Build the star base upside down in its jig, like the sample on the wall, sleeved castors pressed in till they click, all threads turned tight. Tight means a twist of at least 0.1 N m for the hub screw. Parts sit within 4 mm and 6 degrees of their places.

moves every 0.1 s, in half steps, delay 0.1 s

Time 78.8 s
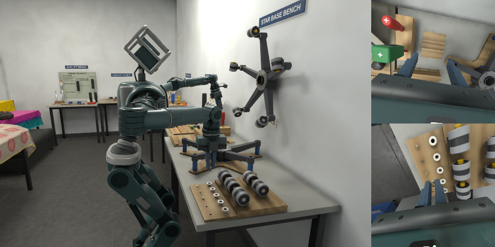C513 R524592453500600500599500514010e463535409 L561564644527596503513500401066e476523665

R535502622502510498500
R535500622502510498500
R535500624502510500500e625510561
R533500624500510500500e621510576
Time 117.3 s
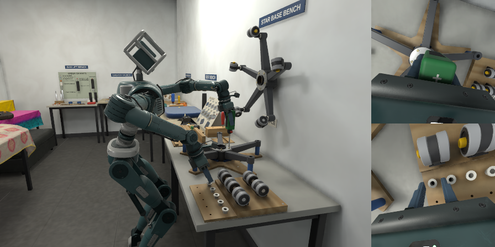C513 R524615471542590509520500402036e443530436 L562571550528596505520499402042e501522606

hold
L502518500
hold
hold
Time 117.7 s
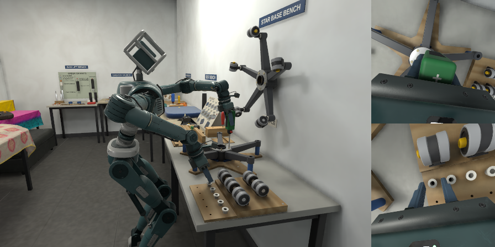C513 R524615471542590509520500402036e443530436 L562571550528596505520499402042e501522606

hold
L502518500
hold
hold
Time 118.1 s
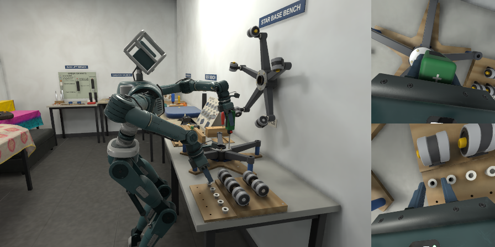C513 R524615471542590509520500402036e443530436 L562571550528596505520499402042e501522607

hold
hold
hold
L502516500
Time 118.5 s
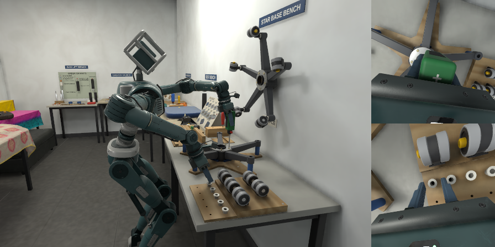C513 R525615471542590509520500402036e443530436 L562572550528596505520499402042e501522607

hold
hold
hold
hold
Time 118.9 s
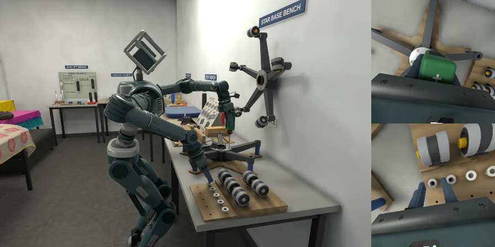C513 R525615471542590509520500402036e443530436 L562572550527596505520499402042e501522606

hold
hold
hold
hold
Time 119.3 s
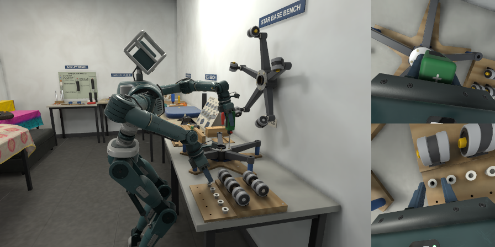C513 R525615471542590509520501402036e443530436 L562572550527596505521499402042e501522606

hold
hold
hold
L502508500
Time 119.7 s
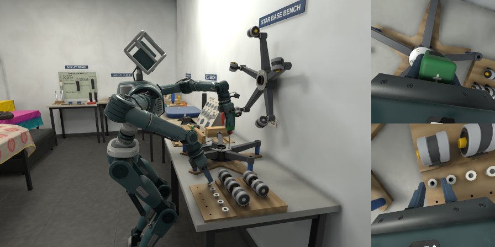C513 R525615471542590509520500402036e443530436 L562572550527596505522499402042e501522606

L502502500
L502498500502496500500
L502494500502490500500
L500478502
L498464510
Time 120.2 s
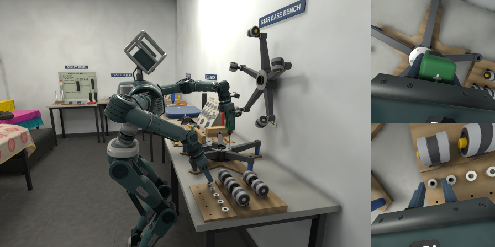C513 R525615471542590509520501402036e443530436 L562572550526596507525500403042e501522605

L493470535500504498500
L488484559500508500500
L489496565500508500500
L490502551500506500500
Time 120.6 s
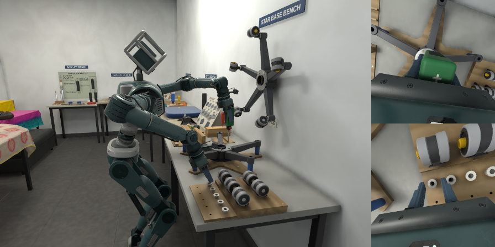C513 R525615471542590509520501402036e443530436 L561566557527596507523500403042e502518614

L493504525500504500500
hold
hold
L500498500
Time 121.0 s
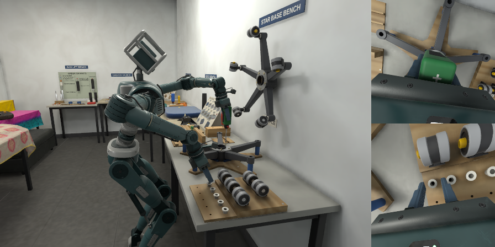C513 R525615471542590509520501402036e443530436 L559567564527596506520500402042e502518622

hold
L498506500
L496514499
L498518500
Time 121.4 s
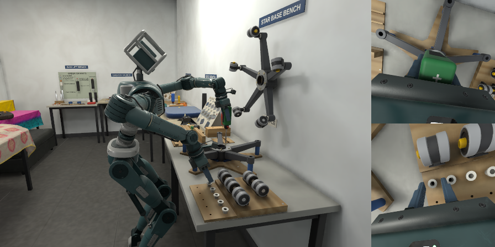C513 R525615471542590509520501402036e443530436 L559568564527596506520500402042e502518622

L500516500
L500514500
L500516500
L500518500
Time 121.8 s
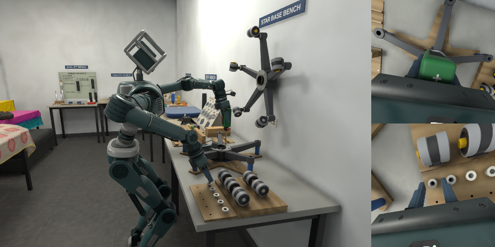C513 R525615471542590509520500402036e443530436 L559571564528596506520500402042e503519623

hold
hold
hold
L502518500
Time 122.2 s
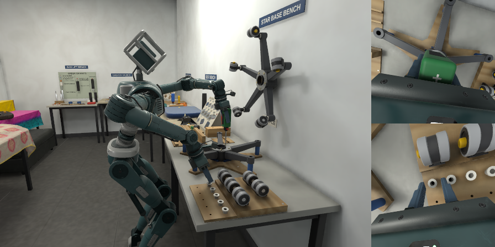C513 R525615471542590509520500402036e443530436 L559571564528596506520500402042e503519623

hold
hold
L500518500
hold
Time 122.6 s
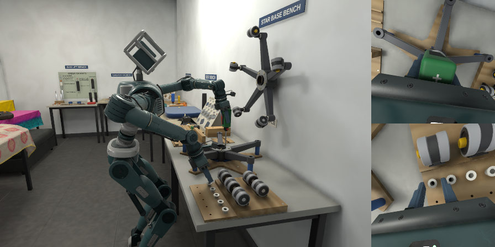C513 R525615471542590509520501402036e443530436 L559571564528596506520500402042e503519623

L500518500
L502518500
hold
hold
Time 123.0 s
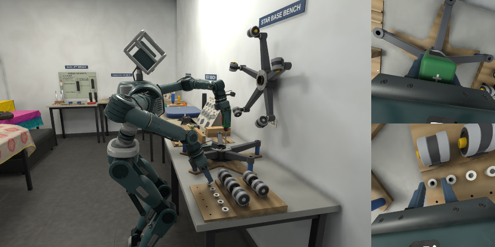C513 R525615471542590509520500402036e443530436 L559571564528596506520500402042e503520623

L500518498
hold
hold
L502518500
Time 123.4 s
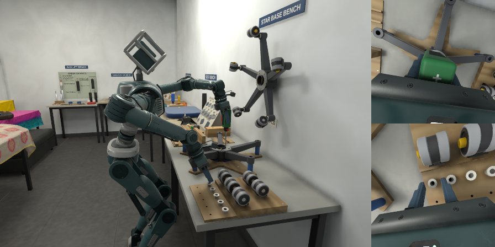C513 R525615471542590509520500402036e443530436 L559571564528596506520500402042e503520623

hold
hold
hold
hold
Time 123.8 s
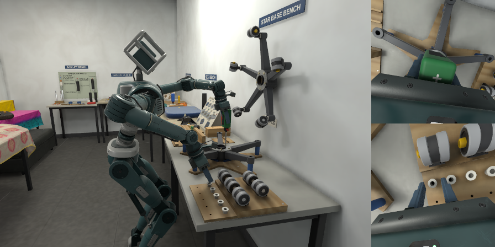C513 R525615471542590509520500402036e443530436 L559572564528596506520500402042e503520623

hold
L500516500
hold
hold
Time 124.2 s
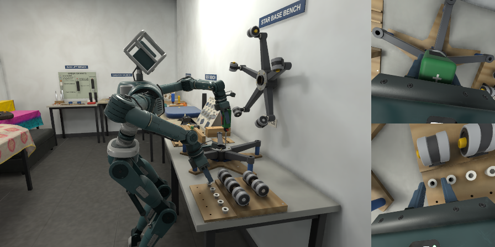C513 R525615471542590509520501402036e443530436 L559572564528596506520500402042e503520623

hold
hold
hold
hold
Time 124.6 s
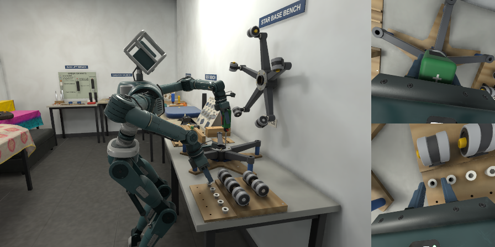C513 R525615471542590509520501402036e443530436 L559572564528596506521500402042e503520623

hold
hold
hold
hold
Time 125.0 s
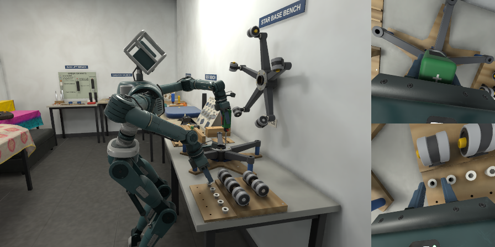C513 R525615471542590509520501402036e443530436 L559572564527596506522500403042e503520623

hold
L500508500
L502502500
L502498500500496500500
L500494502500490500500
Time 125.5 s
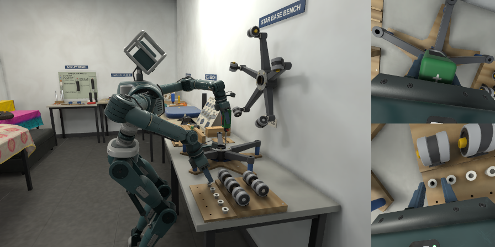C513 R525615471542590509520501402036e443530436 L559572564527596506522500402042e503520623

L498478502500492500500
L491464502
L465468503500504500500
L440482506500508500500
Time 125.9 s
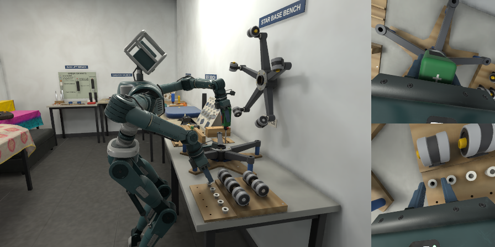C513 R525615471542590509520501402036e443530436 L558567564527596507526500403042e502517624

L436496505500510500500
L450502504500508500500
L471504502
hold
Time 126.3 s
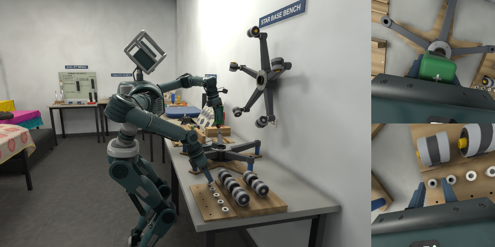C513 R525615471542590509520501402036e443530436 L546567565527596505520500402042e501515631

hold
hold
hold
L500506502
L499514504
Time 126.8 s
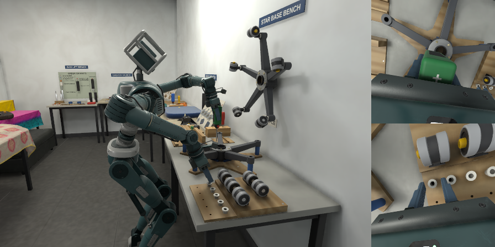C513 R525615471542590509520501402036e443530436 L545567565527596505520500402042e501515631

L499518504
L500516500
L500516500
L500516500
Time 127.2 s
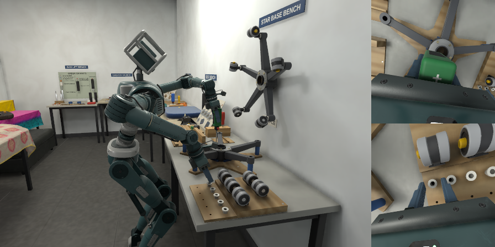C513 R525615471542590509520501402036e443530436 L545571566527596505520500402042e502517632

L500518500
hold
hold
hold
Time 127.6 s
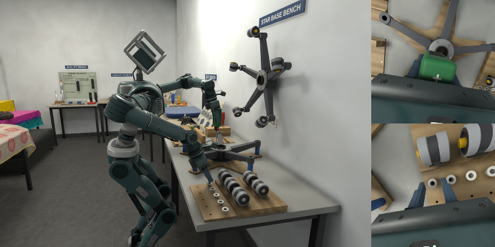C513 R525615471542590509520500402036e443530436 L545571566528596505520500402042e502517632

L502518500
hold
L500518500
L500518500
